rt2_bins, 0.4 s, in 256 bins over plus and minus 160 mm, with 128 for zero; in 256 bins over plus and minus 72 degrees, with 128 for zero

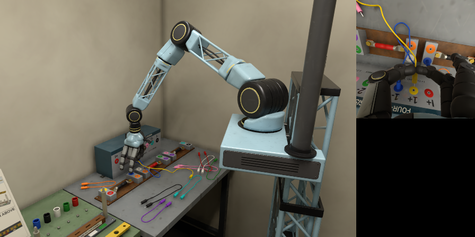R 682 -247 113, 1 -8 -100, 21 97 -8, 0, tips 0 -11 159, 30 95 176, 0 9 161, -30 95 176. Base. Camera 78 1042 832, 26 -91 -32, -96 -28 1

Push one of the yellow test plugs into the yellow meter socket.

0 145 125 115 129 128 129 255 128 126 130 128 128 128 128 130 131 128 128 128 128 128 128
